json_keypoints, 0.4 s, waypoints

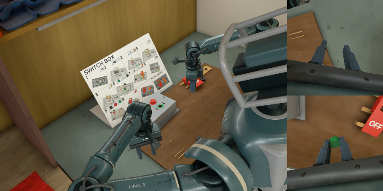R 484 -238 93, 0 -1 -100, 51 -86 0, 21. L 340 200 143, 0 0 -100, 46 89 0, 39. Base. Camera -182 577 957, 61 -47 -64, -68 -72 -12
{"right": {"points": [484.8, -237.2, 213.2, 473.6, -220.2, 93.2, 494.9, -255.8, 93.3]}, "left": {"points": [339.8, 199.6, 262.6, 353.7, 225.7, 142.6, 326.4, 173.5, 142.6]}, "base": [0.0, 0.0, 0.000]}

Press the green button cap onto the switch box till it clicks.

{"right": {"points": [519.0, -105.5, 235.1, 510.2, -92.3, 115.1, 528.2, -119.0, 115.1]}, "left": {"points": [339.9, 199.5, 262.4, 353.8, 225.5, 142.4, 326.5, 173.3, 142.4]}, "base": [-0.1, 0.1, 0.000]}
